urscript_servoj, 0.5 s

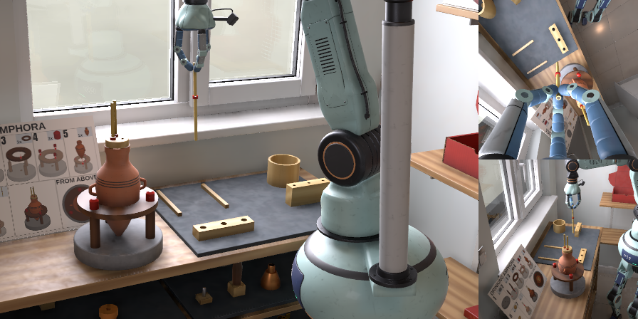R joints 40 9 83 3 85 -100, 356 -279 454, -2 1 -100, 51 86 0, 3, tips 0 -9 146, 8 5 146, -9 5 146. Torso joints 304. Base. Camera 166 1370 830, 4 -94 -35, -100 -6 4
servoj([0.6919, 0.1529, 1.4560, 0.0576, 1.4787, -1.7373])
rq_move(250)
set_thumb([0.000, -0.009, 0.146])
set_index([0.008, 0.005, 0.146])
set_middle([-0.009, 0.005, 0.146])
set_torso([0.304])
set_base([0.000, 0.000, 0.0000])

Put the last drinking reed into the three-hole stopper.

servoj([0.4627, 0.2925, 1.1246, 0.0443, 1.6588, -1.4906])
rq_move(255)
set_thumb([0.000, -0.002, 0.142])
set_index([-0.002, -0.001, 0.140])
set_middle([0.000, 0.000, 0.140])
set_base([0.000, 0.000, -0.0001])
